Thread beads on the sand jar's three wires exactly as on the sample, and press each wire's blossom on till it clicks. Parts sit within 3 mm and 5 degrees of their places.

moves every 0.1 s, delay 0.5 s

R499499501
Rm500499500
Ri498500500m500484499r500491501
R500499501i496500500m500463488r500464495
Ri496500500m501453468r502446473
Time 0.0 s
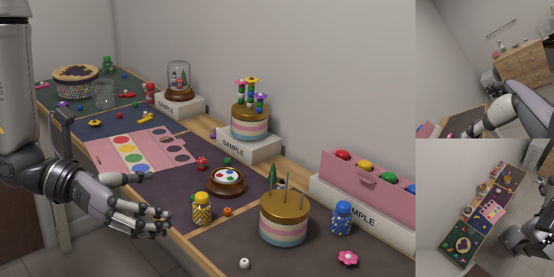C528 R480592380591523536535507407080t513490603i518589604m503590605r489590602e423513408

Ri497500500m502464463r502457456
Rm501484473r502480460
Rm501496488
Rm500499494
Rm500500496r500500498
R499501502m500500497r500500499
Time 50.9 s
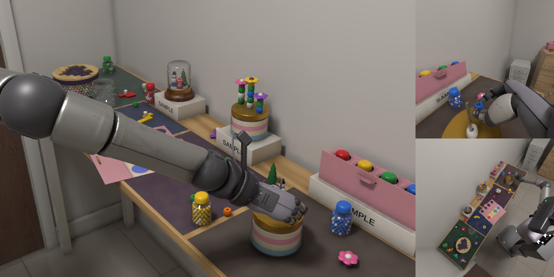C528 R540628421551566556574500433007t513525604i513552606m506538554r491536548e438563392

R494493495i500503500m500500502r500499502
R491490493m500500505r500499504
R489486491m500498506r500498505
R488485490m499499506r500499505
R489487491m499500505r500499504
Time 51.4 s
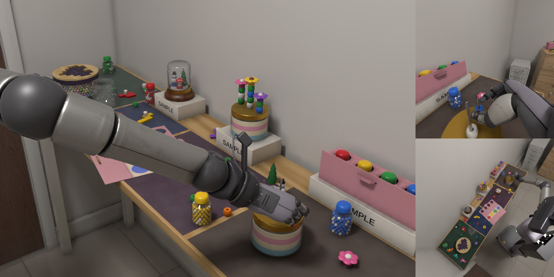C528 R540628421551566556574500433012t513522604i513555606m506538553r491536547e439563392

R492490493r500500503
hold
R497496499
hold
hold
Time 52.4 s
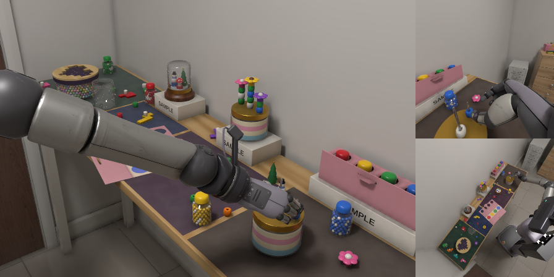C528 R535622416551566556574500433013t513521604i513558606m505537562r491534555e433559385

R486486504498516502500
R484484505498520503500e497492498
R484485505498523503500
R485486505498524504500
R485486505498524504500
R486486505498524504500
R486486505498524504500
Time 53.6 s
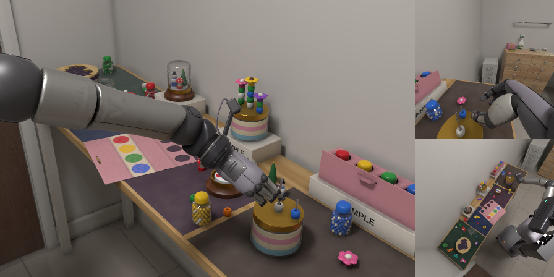C528 R528614417565571528540501408013t513521604i513558606m505537562r491534555e434554386

R486486505500524505500
R485485505500523505500
R483483506500522504500
R481481505500520504500
R481480504500514502500
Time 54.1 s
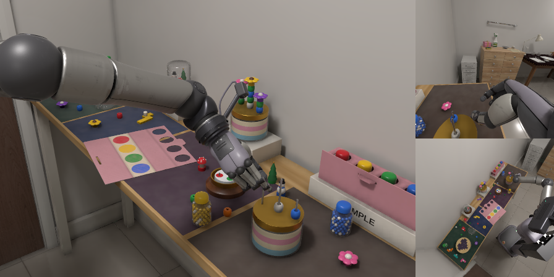C528 R523610418566575506509500400013t513521604i513558606m505537562r491534555e438550394

R482481503
R487486503
hold
R496496501500501500500
hold
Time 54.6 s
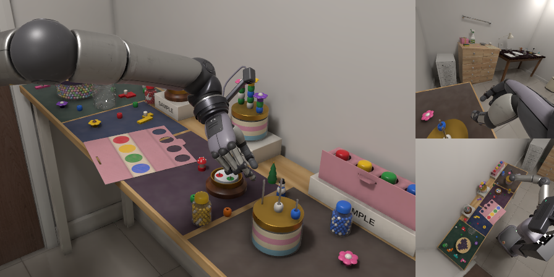C528 R516603419560578486477500403013t513521604i513558606m505537562r491534555e441546402

hold
hold
B500500502
B500501507
B501503516
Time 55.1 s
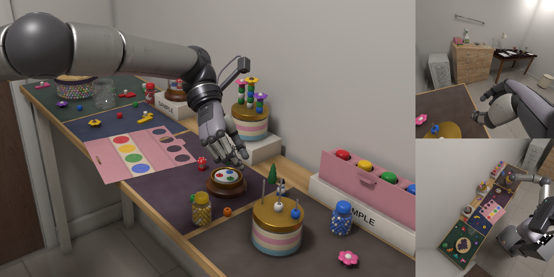C528 R513600419560579484474500403013t513521604i513558606m505537562r491534555e441545401

B501504525
B501505534
B501506542
B502508549
B502509555
B502510562
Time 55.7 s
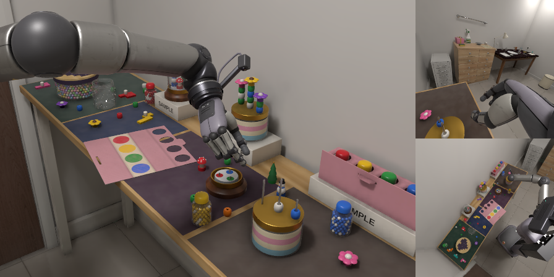C528 R515600427560579487478500402013t513521604i513558606m505537562r491534555e443545406

B502511568
B502511573
B502512577
B502513581
B502513583
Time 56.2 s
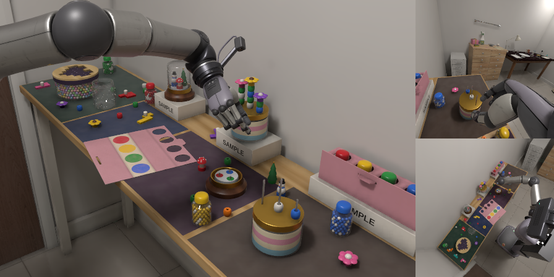C528 R517600457562579497494500400013t513521604i513558606m505537562r491534555e449545423

B502513584
B502513585
B502513585
B502513584
B502513581
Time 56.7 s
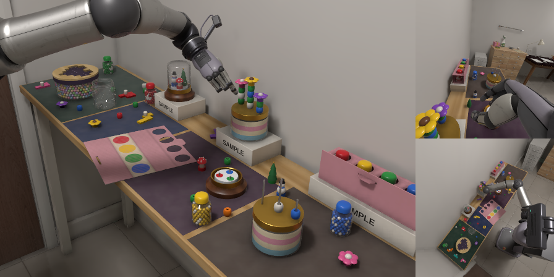C528 R508600516560579516525500403013t513521604i513558606m505537562r491534555e454545465

B502513578
B502512575
B502511570
B502510565
B502509558
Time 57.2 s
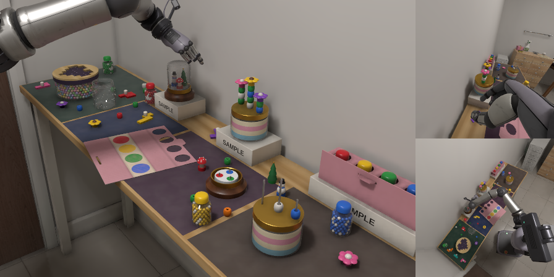C528 R486600564553579531551500414013t513521604i513558606m505537562r491534555e449545496

B501508552
B501507544
B501506536
B501504528
B501503520
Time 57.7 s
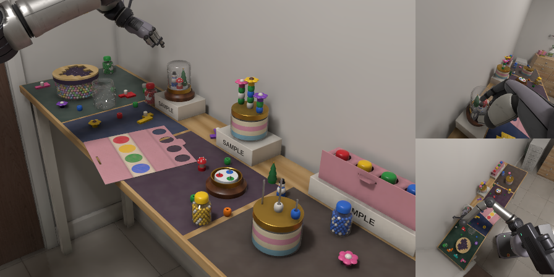C528 R450600604542579545573500431013t513521604i513558606m505537562r491534555e431545531

B500501511
hold
hold
hold
hold
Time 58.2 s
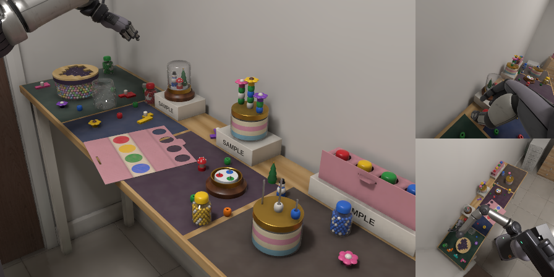C528 R431600618536579550581500441013t513521604i513558606m505537562r491534555e421545544

hold
R500505500
R501513500
R503525501
R504535503
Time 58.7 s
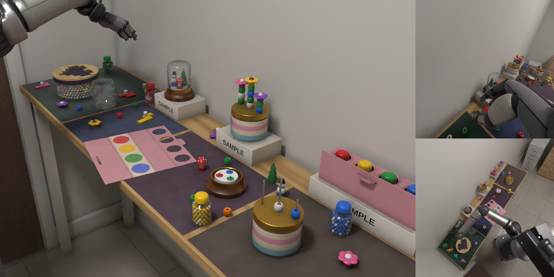C528 R430600618536579550581500442013t513521604i513558606m505537562r491534555e421545544

R506547504
R507556505
R508562505
R508563505
R506557503500500500500
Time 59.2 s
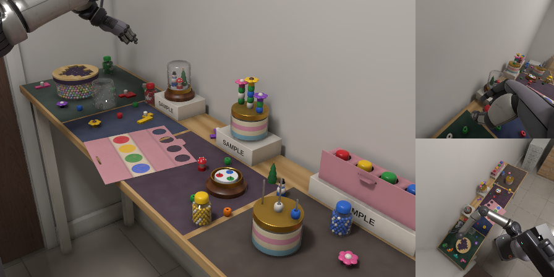C528 R431604619536579550581500441013t513521604i513558606m505537562r491534555e421546545

R504550502
R501540500
R500531500
R499522499
R499515499
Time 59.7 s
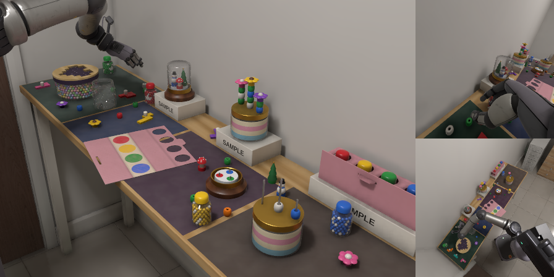C528 R434627621536579550581500441013t513521604i513558606m505537562r491534555e418555551

R499508499
hold
hold
hold
hold
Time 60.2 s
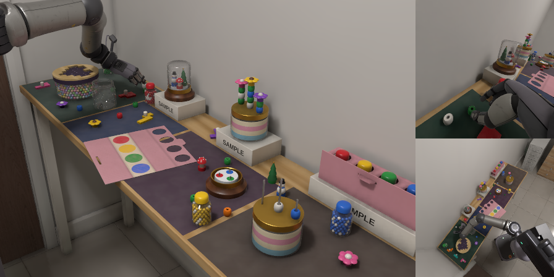C528 R435641621536579550581500441013t513521604i513558606m505537562r491534555e413564555

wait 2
R502503500
R505507501
R507512504
R508515506
R507514507
R505511506
hold
